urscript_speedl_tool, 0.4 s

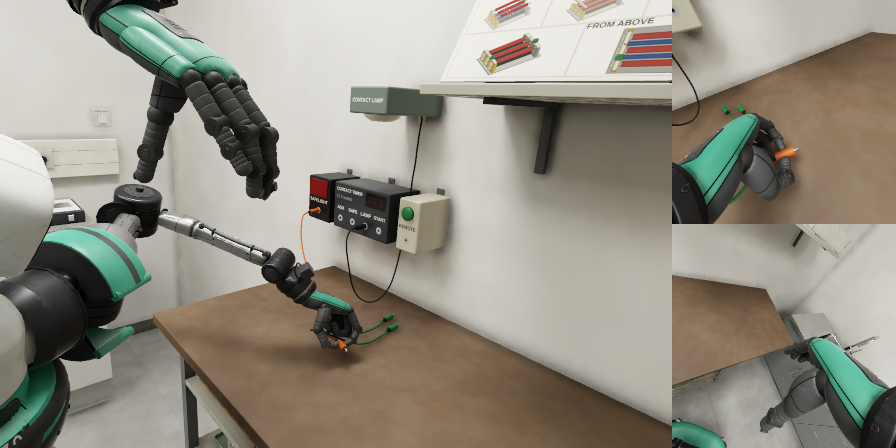R -115 68 379, 0 100 0, 98 0 -21, 96, tips 15 -12 123, 21 106 124, 4 106 125, -13 107 122, -28 104 102. L 36 497 795, 21 89 -41, -89 0 -45, 2, tips 17 -34 106, 19 -57 108, 6 -44 66, -9 -40 59, -21 -40 53. Base. Camera 531, 1 27 96, 100 -5 0

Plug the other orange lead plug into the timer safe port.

speedl(in_tool([0.000, 0.000, 0.000, 0.00, 0.00, 0.00]), a=5) # right
rq_move(0) # right
set_thumb([0.000, 0.000, 0.000]) # right
set_index([0.000, 0.000, 0.000]) # right
set_middle([0.000, 0.000, 0.000]) # right
set_ring([0.000, 0.000, 0.000]) # right
set_little([0.000, 0.000, 0.000]) # right
speedl(in_tool([0.002, -0.001, 0.000, 0.00, 0.00, 0.00]), a=5) # left
rq_move(254) # left
set_thumb([0.000, 0.000, 0.000]) # left
set_index([0.000, 0.000, 0.000]) # left
set_middle([0.000, 0.000, 0.000]) # left
set_ring([-0.002, -0.002, -0.001]) # left
set_little([0.000, 0.000, 0.000]) # left
set_base([0.000, 0.000, 0.000])
